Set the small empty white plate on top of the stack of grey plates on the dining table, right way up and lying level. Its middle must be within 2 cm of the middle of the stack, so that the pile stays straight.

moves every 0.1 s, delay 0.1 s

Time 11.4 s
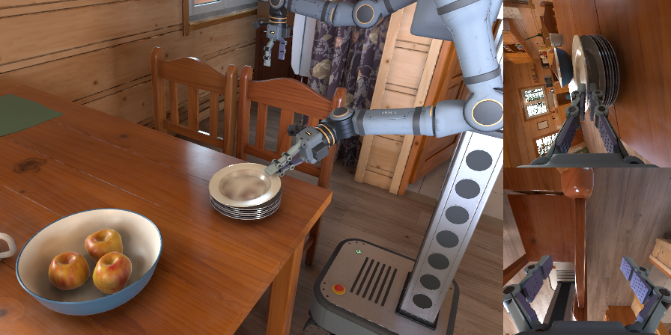C531 R528610635500600500551500586106e598552594 L520626460422539451532592522004e630573450

hold
hold
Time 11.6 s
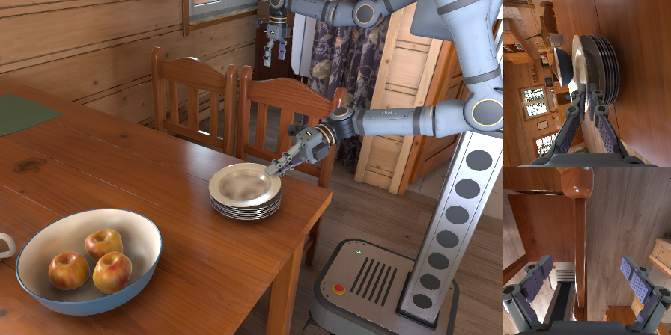C531 R528610635500600500551500586106e598552594 L520626460422539451532592522004e630573450

hold
hold
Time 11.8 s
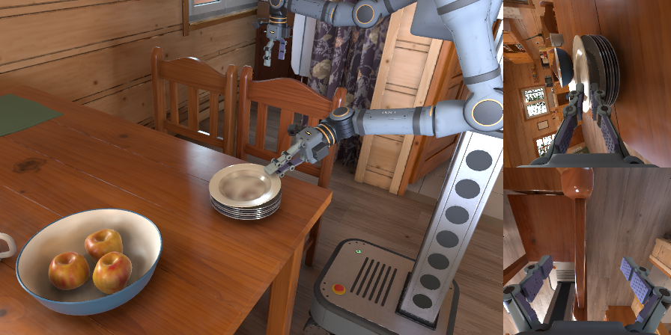C531 R528610635500600500551500586106e598552594 L520626460422539451532592522015e630573450

L501499499500500499500
L500498499503500493500
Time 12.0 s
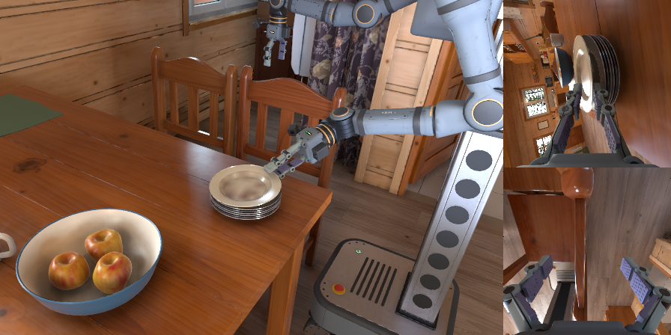C531 R528610635500600500551500586106e598552594 L520626460422539451532592522018e630573450

L500496498507500487500
L499496499510501482500
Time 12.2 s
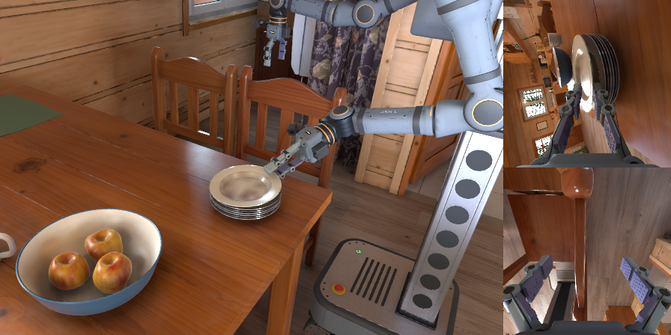C531 R528610635500600500551500586106e598552594 L520626460424543452536590523018e630573449

L499497499512501481500
L499499499513500480500
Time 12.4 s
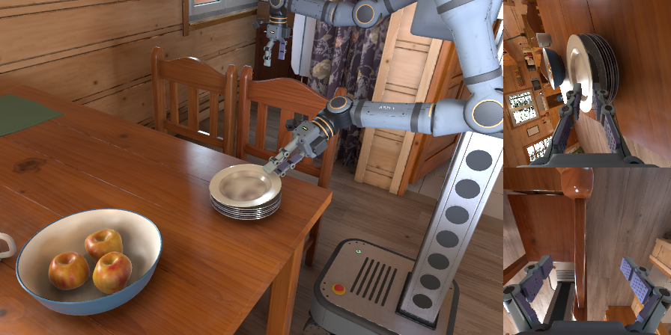C531 R528610635500600500551500586106e598552594 L520625460429554455546584529018e627573444

L500499500513500481500
L505500503509500486500
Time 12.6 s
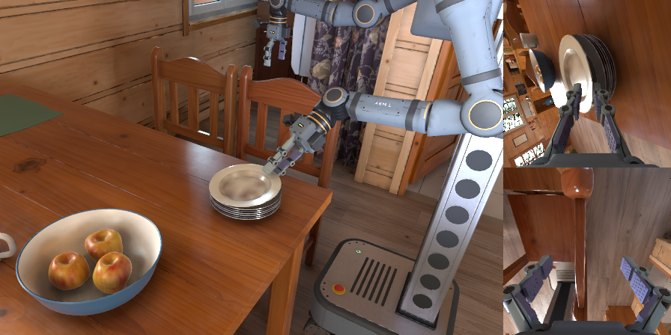C531 R528610635500600500551500586106e598552594 L519625460436565460555576535018e622572437

L509500506
L512502507
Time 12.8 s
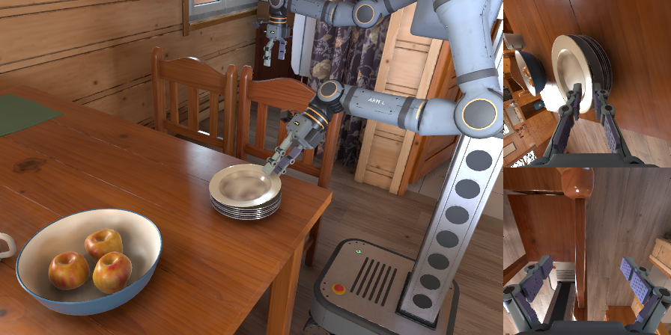C531 R528610635500600500551500586106e598552594 L520625460442573464562569539018e616570430

L512501507
L512501507
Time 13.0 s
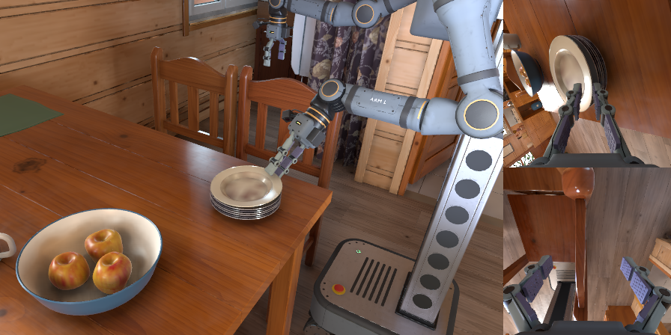C531 R528610635500600500551500586106e598552594 L522626462442573464562568539018e618570432

L512500507
L514498508
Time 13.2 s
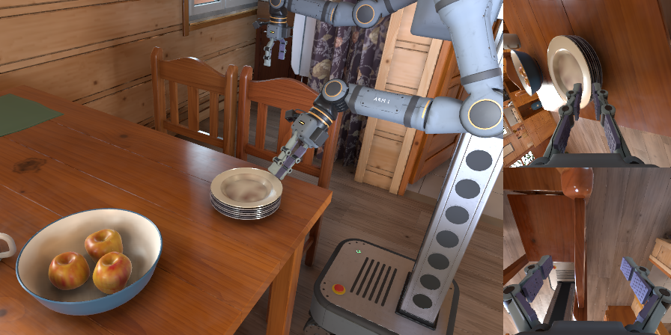C531 R529610635500600500551500586106e598552594 L524626463442573464562568539018e621571434

L516493510500500500540
L517484510500500500540
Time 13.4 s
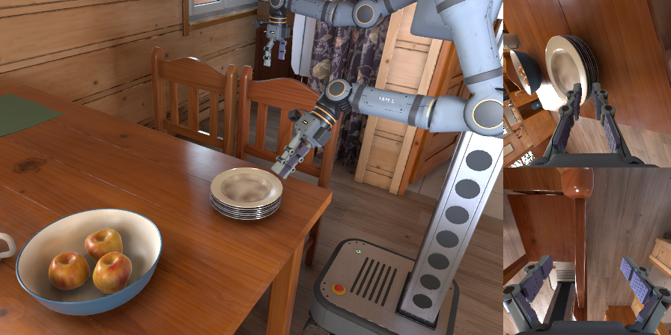C531 R528610635500600500551500586106e598552594 L526626464442573464562568539018e624571438

L515477509500500500540
L511475506500500500540
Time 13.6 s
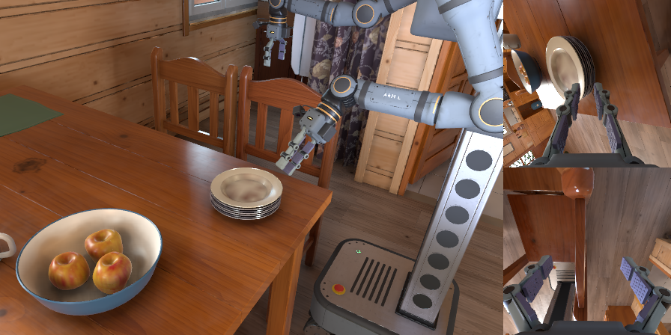C531 R528610635500600500551500586106e598552594 L529623466442573464562568539028e629571442

L507479504500500500540
L504487501500500500540
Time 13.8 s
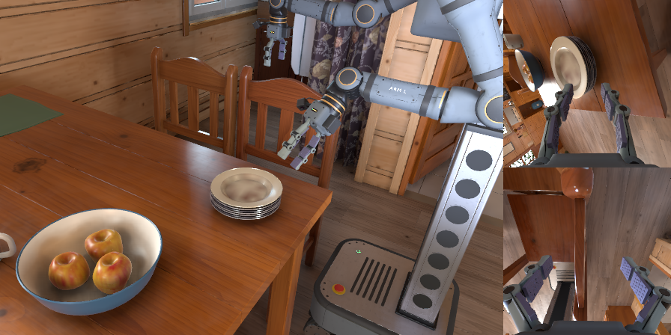C531 R529610635500600500551500586106e598552594 L531618467442573464562568539055e633570445

L502493500500500501540
L501498500500500501531
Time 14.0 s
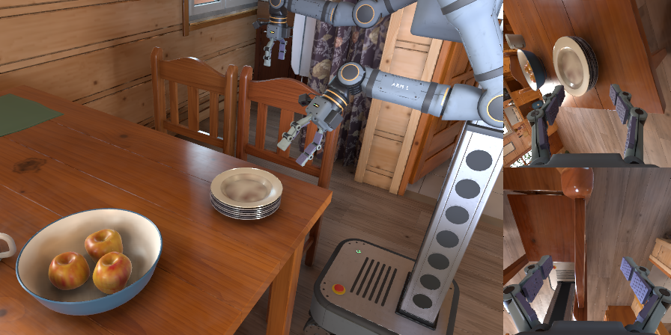C531 R528610635500600500551500586106e598552594 L532616467442573464562568539082e635569447

hold
hold
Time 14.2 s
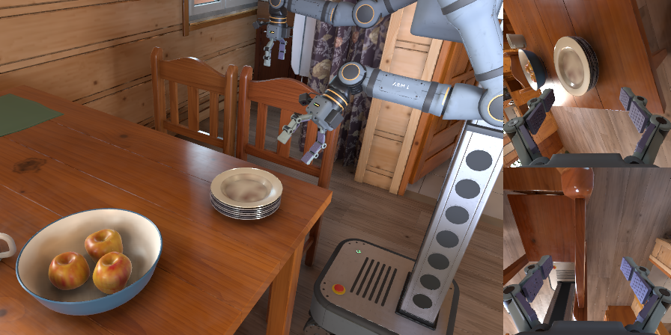C531 R528610635500600500551500586106e598552594 L532616467442573464562568539106e635569447

hold
hold
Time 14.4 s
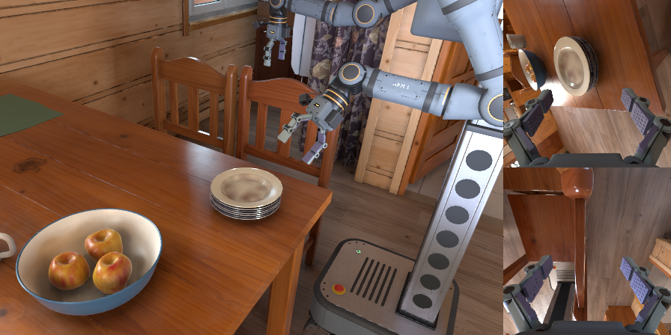C531 R528610635500600500551500586106e598552594 L532616468442573464562568539106e635569448

hold
hold
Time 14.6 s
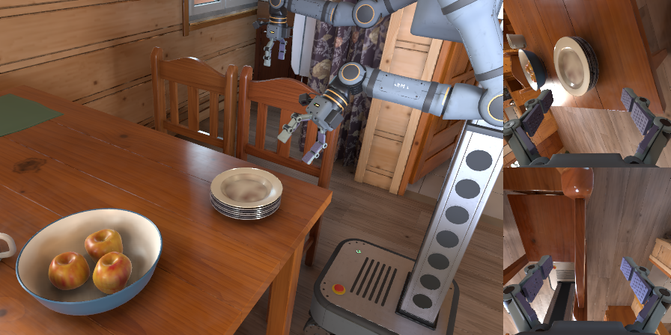C531 R528610635500600500551500586106e598552594 L532616468442573464562568539106e635569448

hold
hold
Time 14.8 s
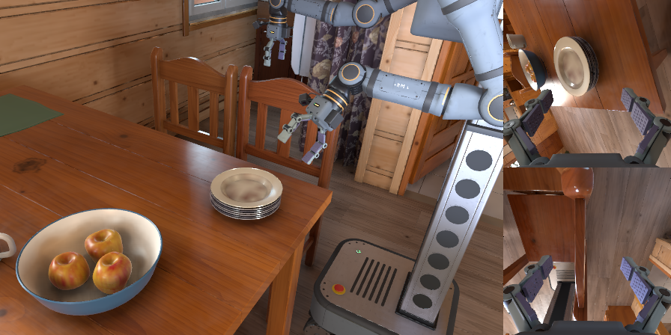C531 R528610635500600500551500586106e598552594 L532616468442573464562568539106e635569448

hold
hold
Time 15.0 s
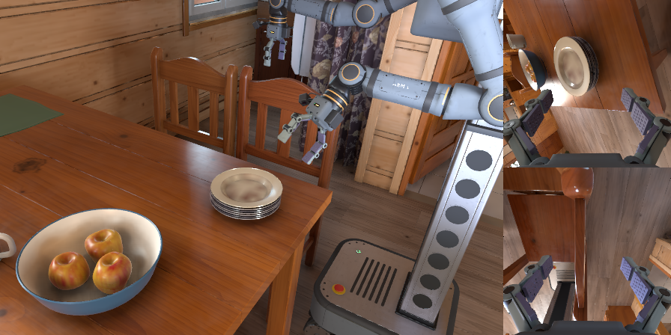C531 R528610635500600500551500586106e598552594 L532616468442573464562568539106e635569448

hold
hold
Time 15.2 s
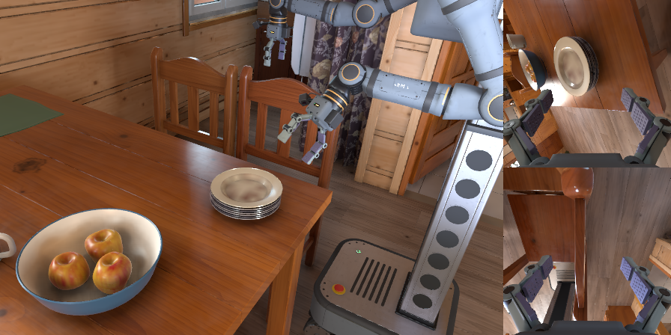C531 R528610635500600500551500586106e598552594 L532616468442573464562568539106e635569448

hold
hold
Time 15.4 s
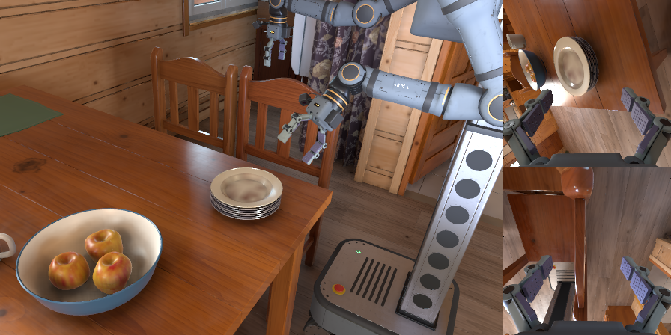C531 R528610635500600500551500586106e598552594 L532616468442573464562568539106e635569448

hold
hold
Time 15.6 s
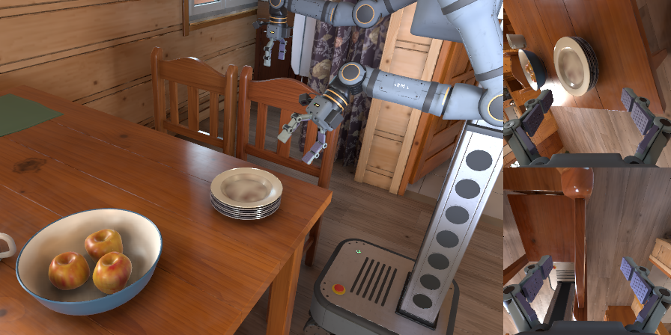C531 R528610635500600500551500586106e598552594 L532616468442573464562568539106e635569448

hold
hold
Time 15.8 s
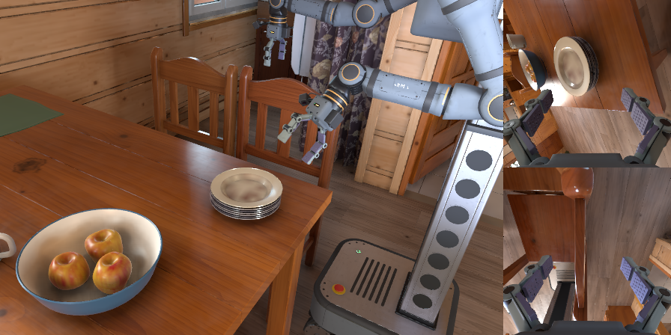C531 R528610635500600500551500586106e598552594 L532616468442573464562568539106e635569448

done
